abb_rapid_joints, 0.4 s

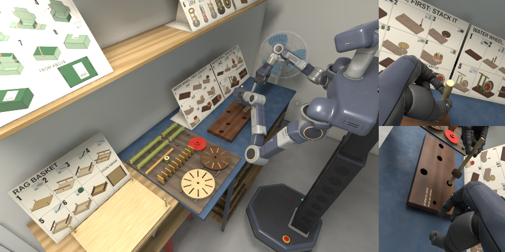R joints 62 68 -61 80 95 -97 -61, 478 -308 184, -1 0 -100, 25 97 -1, 16, tips 15 25 124, 15 68 125, 6 44 75, -10 40 66, -21 39 59. L joints 15 37 -60 102 10 -54 97, 538 -106 216, 23 -85 -47, -96 -26 0, 0, tips 15 -36 124, 16 -58 125, 7 -44 67, -10 -41 60, -22 -40 54. Torso joints 624. Base. Camera 70 1015 990, 46 -57 -67, -79 -61 -2
T_ROB_R: MoveAbsJ [62.4,67.8,-60.5,79.6,95.0,-96.8,-60.9], vmax, fine, tool0;
T_ROB_R: g_MoveTo 15.5;
T_ROB_R: Set_thumb [14.9,25.3,124.1];
T_ROB_R: Set_index [15.3,67.8,125.2];
T_ROB_R: Set_middle [6.1,43.8,74.8];
T_ROB_R: Set_ring [-9.9,40.2,65.9];
T_ROB_R: Set_little [-21.0,39.4,59.2];
T_ROB_L: MoveAbsJ [15.4,37.3,-59.7,101.6,9.8,-53.9,97.0], vmax, fine, tool0;
T_ROB_L: g_MoveTo 0.4;
T_ROB_L: Set_thumb [15.3,-35.8,124.2];
T_ROB_L: Set_index [15.9,-58.5,125.1];
T_ROB_L: Set_middle [6.6,-44.0,66.7];
T_ROB_L: Set_ring [-9.7,-40.9,59.6];
T_ROB_L: Set_little [-21.5,-40.0,54.0];
Set_torso [623.7];
Set_base [0.0,0.0,0.0];

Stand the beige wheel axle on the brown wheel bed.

T_ROB_R: MoveAbsJ [62.2,67.9,-60.6,80.0,94.9,-96.6,-60.3], vmax, fine, tool0;
T_ROB_R: g_MoveTo 15.6;
T_ROB_R: Set_thumb [14.8,25.0,124.8];
T_ROB_R: Set_index [15.1,68.2,125.2];
T_ROB_R: Set_middle [6.0,43.7,74.8];
T_ROB_R: Set_ring [-10.0,40.2,65.6];
T_ROB_R: Set_little [-21.0,39.0,59.7];
T_ROB_L: MoveAbsJ [16.2,37.0,-59.8,101.9,10.3,-53.7,96.5], vmax, fine, tool0;
T_ROB_L: g_MoveTo 0.0;
T_ROB_L: Set_thumb [16.0,-41.9,122.5];
T_ROB_L: Set_index [16.7,-53.0,123.5];
T_ROB_L: Set_middle [6.5,-43.9,66.5];
T_ROB_L: Set_ring [-9.8,-41.0,59.3];
T_ROB_L: Set_little [-21.2,-40.1,54.0];
Set_base [0.7,-72.6,-0.1];
